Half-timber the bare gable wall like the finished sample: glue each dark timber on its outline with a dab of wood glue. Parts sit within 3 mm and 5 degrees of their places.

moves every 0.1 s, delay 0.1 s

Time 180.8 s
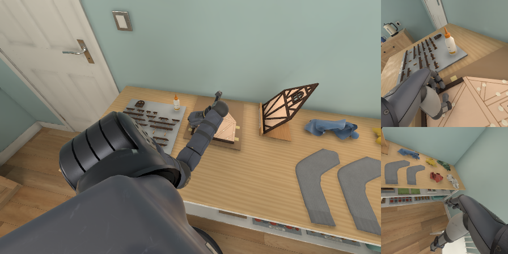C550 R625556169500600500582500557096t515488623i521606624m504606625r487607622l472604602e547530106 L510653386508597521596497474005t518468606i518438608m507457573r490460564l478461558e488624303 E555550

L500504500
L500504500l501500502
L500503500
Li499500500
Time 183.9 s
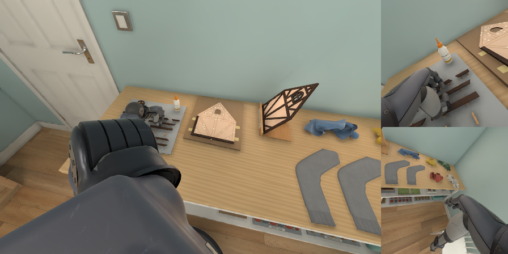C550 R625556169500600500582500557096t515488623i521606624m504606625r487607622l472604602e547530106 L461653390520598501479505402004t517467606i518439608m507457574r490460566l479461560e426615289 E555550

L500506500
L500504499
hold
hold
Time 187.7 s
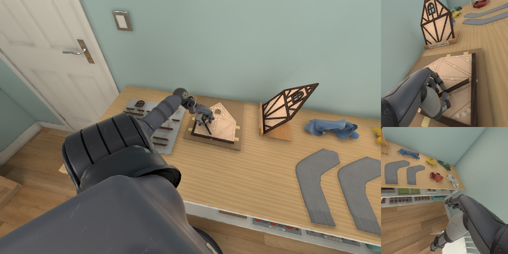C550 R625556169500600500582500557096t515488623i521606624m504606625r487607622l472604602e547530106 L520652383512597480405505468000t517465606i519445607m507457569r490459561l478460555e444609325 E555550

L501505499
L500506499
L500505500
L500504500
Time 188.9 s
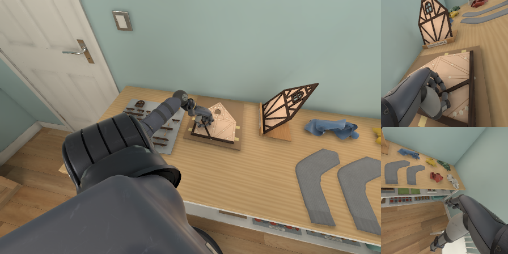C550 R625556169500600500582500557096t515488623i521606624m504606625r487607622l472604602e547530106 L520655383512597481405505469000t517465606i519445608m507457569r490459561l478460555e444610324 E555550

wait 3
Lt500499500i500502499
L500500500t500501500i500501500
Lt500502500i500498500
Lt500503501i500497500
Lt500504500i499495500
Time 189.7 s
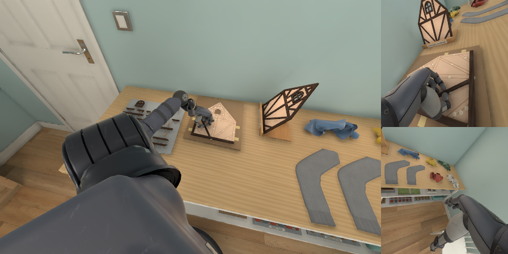C550 R625556169500600500582500557096t515488623i521606624m504606625r487607622l472604602e547530106 L520655382511597481405505469002t517467606i519444608m507457569r490459561l478460555e444610323 E555550

Lt500504501i499494500m500500502r500500502l500500502
Li499495500m500500504
Lm499500504
L499498500r500500502l500500502
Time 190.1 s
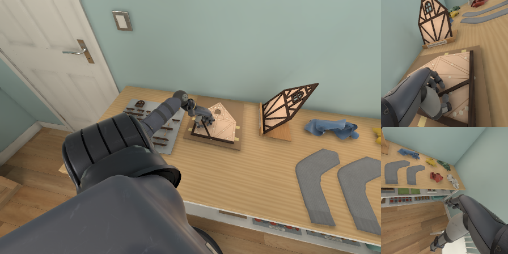C550 R625556169500600500582500557096t515488623i521606624m504606625r487607622l472604602e547530106 L520655382511597481405505469008t517470606i518437608m507457572r490459563l478460557e444610324 E555550

L498495500500501501500m500500502r500500502
L495494499499501503500t500499500r500500502
L490496497498501506500
L490500496498501506500r500501501l501501501
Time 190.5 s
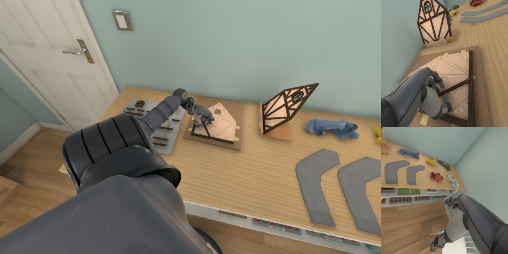C550 R625556169500600500582500557096t515488623i521606624m504606625r487607622l472604602e547530106 L517653382507598480405500470008t517470607i518437608m507457574r490459565l478460558e442608325 E555550

L495502498
L499503499499501501500
L500504500
L500503500
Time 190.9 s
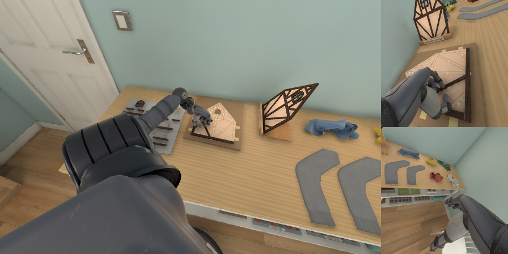C550 R625556169500600500582500557096t515488623i521606624m504606625r487607622l472604602e547530106 L516654381503598478404497471007t517469607i518437607m507457574r490460566l479461559e442608325 E555550

L500502500
hold
hold
L497493500
L491484499500498500500
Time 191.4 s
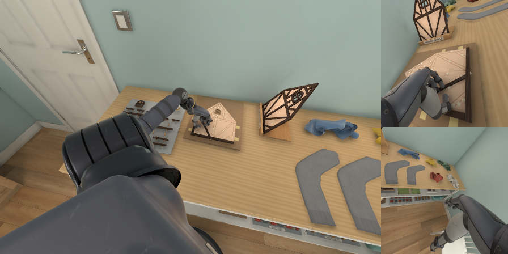C550 R625556169500600500582500557096t515488623i521606624m504606625r487607622l472604602e547530106 L515653381503597478404497471007t517469607i518437608m507457574r490460566l479461559e441607325 E555550

L476480499502489501500
L460482498504480502500
L446488496506473503500e461502458
L438495496507468504500e466506447
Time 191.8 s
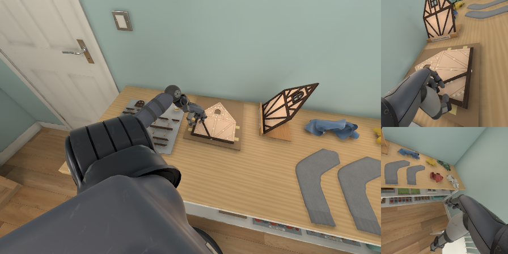C550 R625556169500600500582500557096t515488623i521606624m504606625r487607622l472604602e547530106 L500646381506599485415497447007t517469607i518437608m507457574r490460566l479461559e428606315 E555550

L434500498507465504500e474508443
L435503499507465504500e484509444
L441507499507467504500e496512449
L450511499506469504500
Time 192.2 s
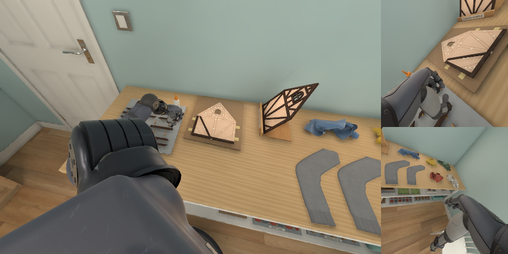C550 R625556169500600500582500557096t515488623i521606624m504606625r487607622l472604602e547530106 L475646381506600497447500415007t517469607i518437608m507457574r490460566l479461559e420610291 E555550

L465514499505475503500
L479515499504481503500
L490511500502490502500
hold
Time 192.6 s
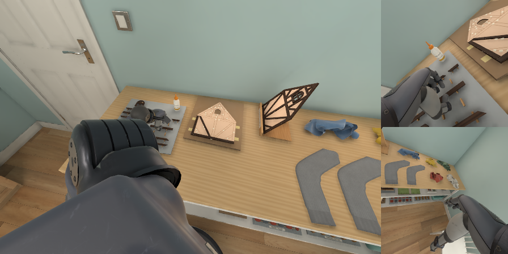C550 R625555169500600500582500557096t515488623i521606624m504606625r487607622l472604602e547530106 L461651380501600505479505402007t517469607i518437608m507457574r490460566l479461559e425615281 E555550

hold
hold
L501504500
L501507501
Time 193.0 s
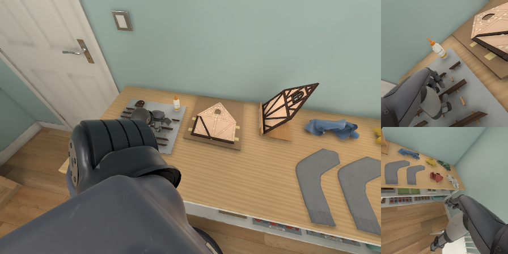C550 R625555169500600500582500557096t515488623i521606624m504606625r487607622l472604602e547530106 L461652380501600505479505402007t517469607i518437608m507457574r490460566l479461559e425615281 E555550

L501508501
L500506500
L500504500
hold
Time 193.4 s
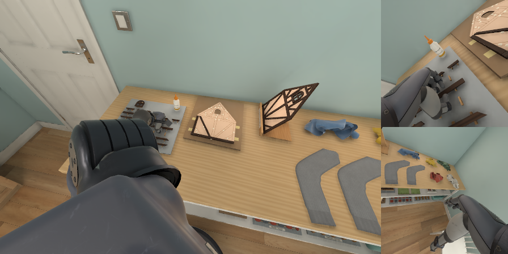C550 R625555169500600500582500557096t515488623i521606624m504606625r487607622l472604602e547530106 L461655381501600505479505402007t517469607i518437608m507457574r490460566l479461559e426616280 E555550

hold
hold
Lt500495500i500505500
hold
Li501505500
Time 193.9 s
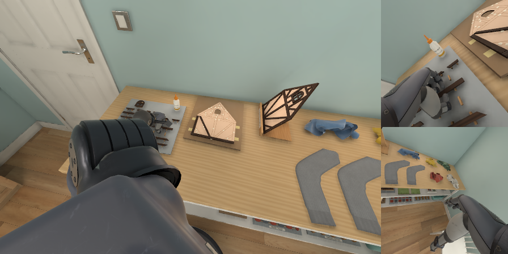C550 R625555169500600500582500557096t515488623i521606624m504606625r487607622l472604602e547530106 L461655381501600505479505402003t517466607i518440608m507457574r490460566l479461559e426616281 E555550

Li501505500
Lt500502499i500501499
Lt500501498i500502498m500500498r500499498l500500499
Lm500500497r500500497l500500498
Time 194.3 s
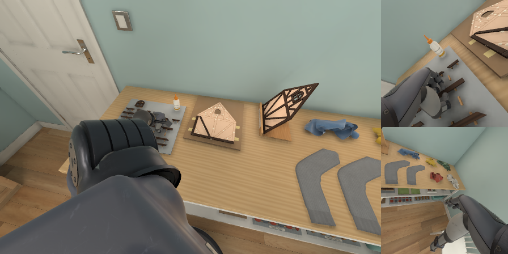C550 R625556169500600500582500557096t515488623i521606624m504606625r487607622l472604602e547530106 L461655381501600505479505402002t517467606i518443608m507457573r490460565l479461559e426616281 E555550

Lt501498499i501503499m500500497l501500497
Lm500500497r500500497
Lr500499498l500499498
Lm500499498
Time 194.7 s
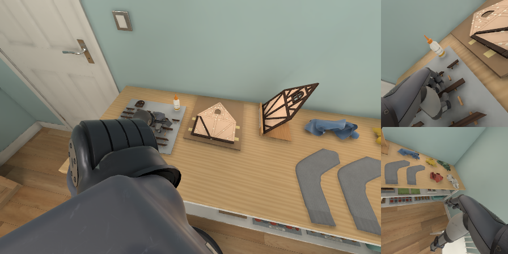C550 R625556169500600500582500557096t515488623i521606624m504606625r487607622l472604602e547530106 L461655381501600505479505402001t518466606i519443608m507457570r490460562l479461556e426616281 E555550

L500497500r500499499
L502491500
L510485500500507500500
L522482500499519500500
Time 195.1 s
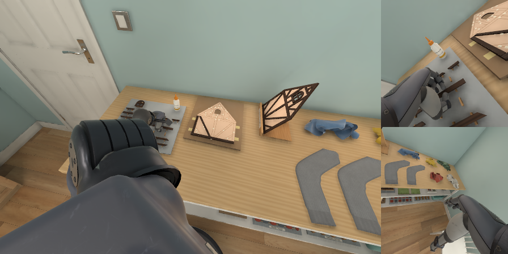C550 R625555169500600500582500557096t515488623i521606624m504606625r487607622l472604602e547530106 L463651381501600505475505403002t518466606i519443608m507456568r490459561l478460555e425615282 E555550

L535484499499529499500
L545489499499534499500
L551493500499536499500
L555496500499536499500
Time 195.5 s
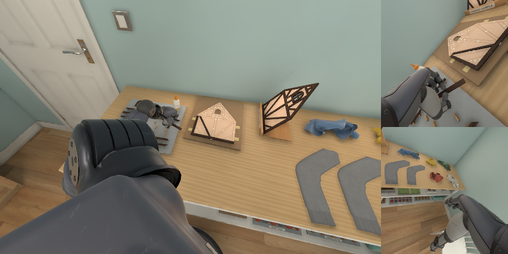C550 R625555169500600500582500557096t515488623i521606624m504606625r487607622l472604602e547530106 L482646380503600503433504426002t518466606i519443608m507456568r490459561l478460555e418607297 E555550

L558498500499536499500
L560499500499536499500e521491551
L560500500499536499500e531493550
L559502501499536499500e540495549
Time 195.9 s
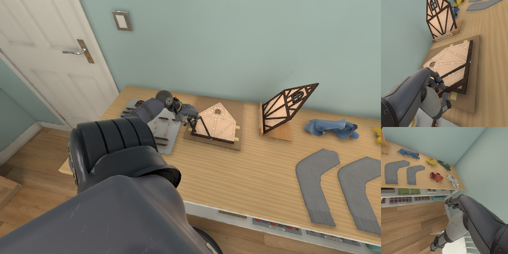C550 R625556169500600500582500557096t515488623i521606624m504606625r487607622l472604602e547530106 L507646380504600499405504470002t518466606i519443608m507456568r490459561l478460555e426603319 E555550

L556504502499535499500e547498543
L551508502500532498500
L541510501500526498500
L529512500500517499500
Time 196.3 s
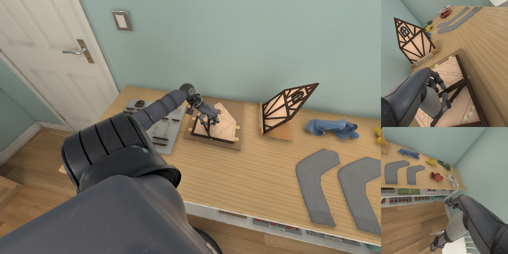C550 R625555169500600500582500557096t515488623i521606624m504606625r487607622l472604602e547530106 L528649380504600496401505517002t518466606i519443608m507456568r490459561l478460555e447602334 E555550

L517509500500509499500
L507504500
L501501500500501500500
hold
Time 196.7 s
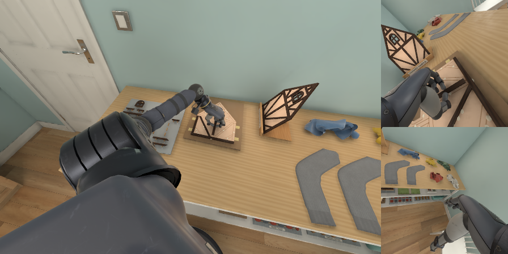C550 R625555169500600500582500557096t515488623i521606624m504606625r487607622l472604602e547530106 L532652380504600495403505525002t518466606i519443608m507456568r490459561l478460555e453603336 E555550

hold
L500502500
L501505499
L501506499
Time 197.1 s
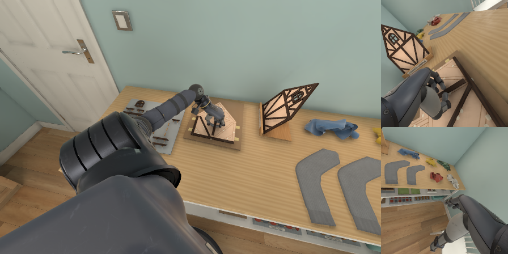C550 R625555169500600500582500557096t515488623i521606624m504606625r487607622l472604602e547530106 L533653380504600495403505525002t518466606i519443608m507456568r490459561l478460555e453603336 E555550

L500505500
L500504500
L500503500
L500500500
